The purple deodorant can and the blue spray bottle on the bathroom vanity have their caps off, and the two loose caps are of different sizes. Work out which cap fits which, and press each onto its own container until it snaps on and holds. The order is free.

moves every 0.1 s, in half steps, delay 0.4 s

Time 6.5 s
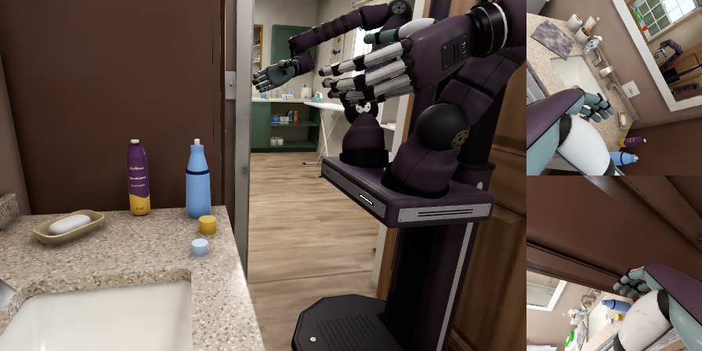C517 R510496517497502400408539504114t515476637i521609641m504609641r487610636l472611618e616446559 L532492376429513569559456568114t515524637i521391641m504391641r487390636l472389618e641447422

hold
Lm500502500
Li498500500m500520499r500512501l500503502
Li496500500m500553482r501549491l498528508
Li495500500m502565459r502571464l501567494
Li496500500m503548444r504559438l505575459
Lr502528452l507545439
Lr502505473l504511457
Lm500501495r500500490l502499483
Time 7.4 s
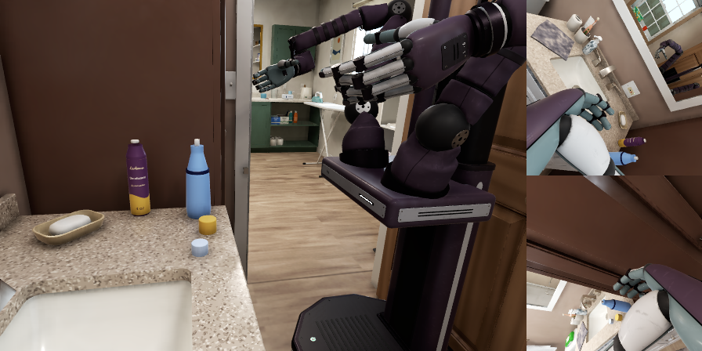C517 R510496517497502400408539504114t515476637i521609641m504609641r487610636l472611618e616446559 L532492376429513569559456568092t515525637i517391641m504445621r489441624l471424626e641447422

Lt500499500i500501500l501498494
L494506501498500499500t500489502i500512500
L488518504497498498500t500486502i500512500
L475534507493496495500t500485502i500512500
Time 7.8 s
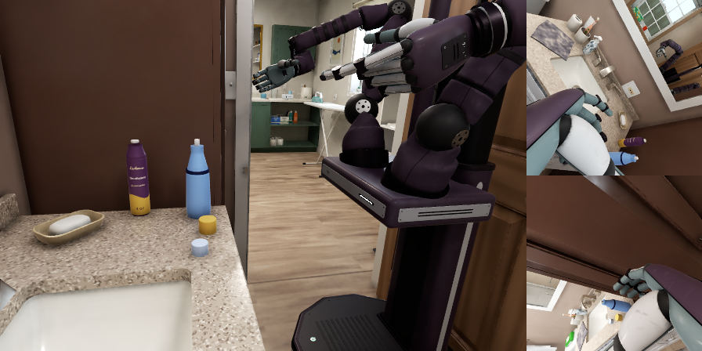C517 R510496517497502400408539504114t515476637i521609641m504609641r487610636l472611618e616446559 L532492376429513569559456568082t515525637i515391641m507465581r491468574l477470567e641447422

L466548510492494494500i500512500
L452566513486490492500i500512500
L442582516481488489500i500512500
L433594519476484485500t500496498i500512500
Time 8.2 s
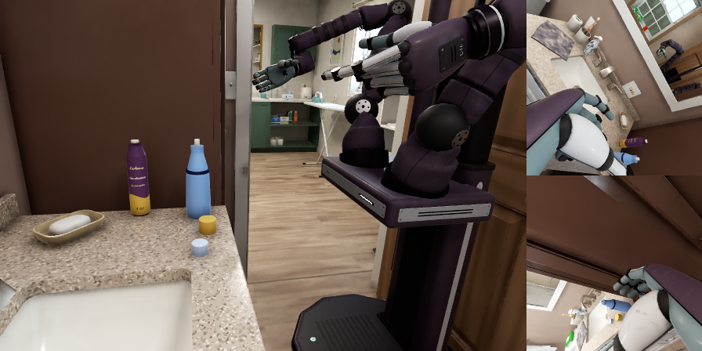C517 R510496517497502400408539504114t515476637i521609641m504609641r487610636l472611618e616446559 L530495376429515569558457569063t515512639i515403641m507465580r491468570l478468563e641447422

L427600520474482481500t500491499i500512500
L426604521471478479500t500489500i500505500
L423606522468478480500t500489500i500505500
L436590521471480482500t500490500
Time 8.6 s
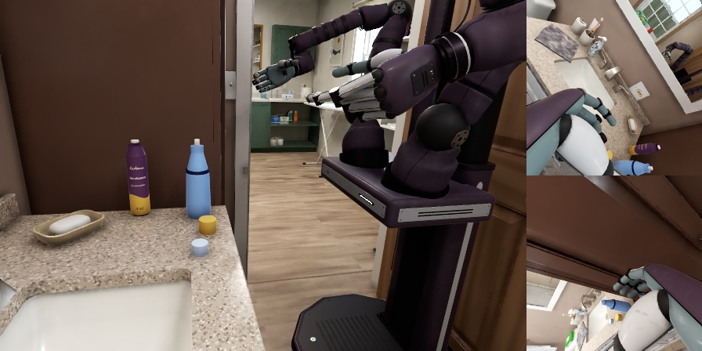C517 R510496517497502400408539504114t515476637i521609641m504609641r487610636l472611618e616446559 L521507378426525563551460576049t515506640i515419641m507465580r491468570l478468562e636446419

L455566515478486487500t500497500i500501500
L473540510487490491500t500497500i501509498m500500498r500499499l500500499
L481528506490492493500t499500500i500501500m500499500r500499500l499500500
L484522506493494495500t500497500m500500501
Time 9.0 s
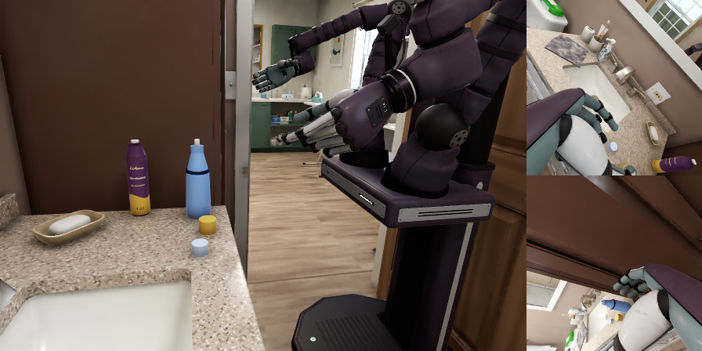C517 R510496517497502400408539504114t515476637i521609641m504609641r487610636l472611618e616446559 L509525381424542549539469587031t515492640i515427641m507465580r491468570l478468562e627445414

L485520504493494495500t500493499i500504499m500500499r501500500l500500499
L485518504492496497500t500499500i500498500m500501500r500500501l501500500e499512467
L487520505493496495500e501516461
L485524507493496495500m500500501l500500501e497518459
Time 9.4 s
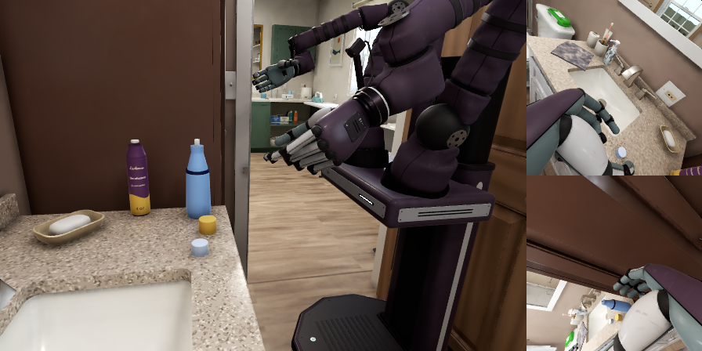C517 R510496517497502400408539504114t515476637i521609641m504609641r487610636l472611618e616446559 L505531382423548543533473590027t515490640i516431640m507465579r491467569l478468562e623445411

L485524507493496495500t500501500
L477534508490494493500
L463550511484490488500e407484517
L448564515478486487500e347468563
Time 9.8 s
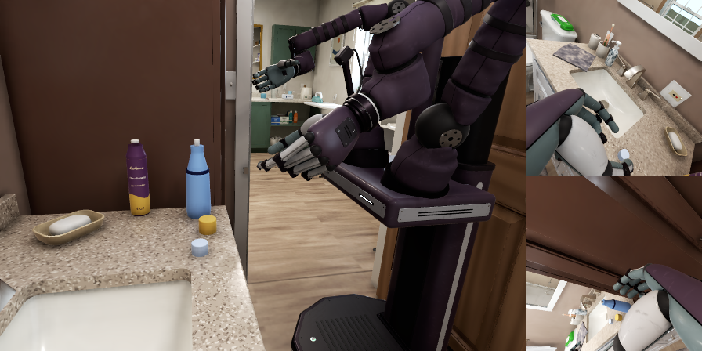C517 R510496517497502400408539504114t515476637i521609641m504609641r487610636l472611618e616446559 L503534382423551539531476592026t515488640i515429640m507466580r491467570l478468562e622446407

L436578518473482486500e302468600
L428588522472482488500e281490615
L424598524473482486500
L427604524478484487500
